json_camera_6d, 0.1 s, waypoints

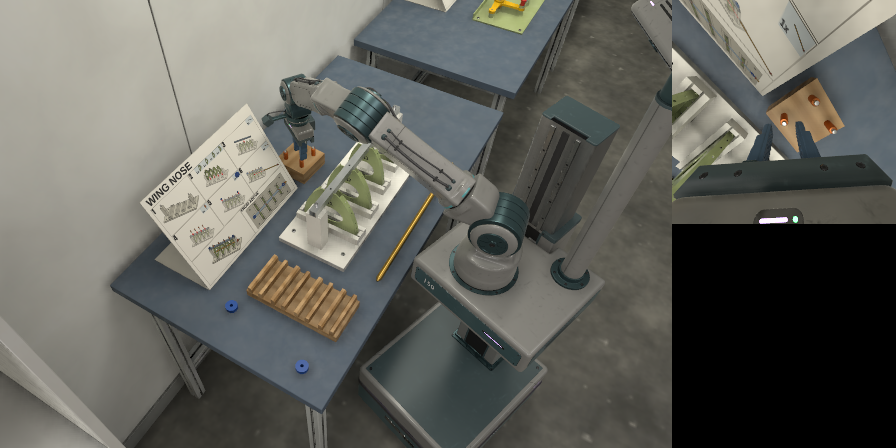R -105 -214 1641, 0 62 78, -43 -70 56, 32. Base. Camera 1255, 0 -62 -78
{"arm": {"position": [-0.105, -0.214, 1.641], "rotation": [-0.901, 0.339, -0.270, -0.433, -0.704, 0.563], "gripper": 0.032}, "base": [0.000, 0.000, 0.000]}

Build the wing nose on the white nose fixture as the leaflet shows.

{"arm": {"position": [-0.105, -0.209, 1.648], "rotation": [-0.895, 0.351, -0.276, -0.447, -0.704, 0.552], "gripper": 0.032}, "base": [0.000, 0.000, -0.001]}
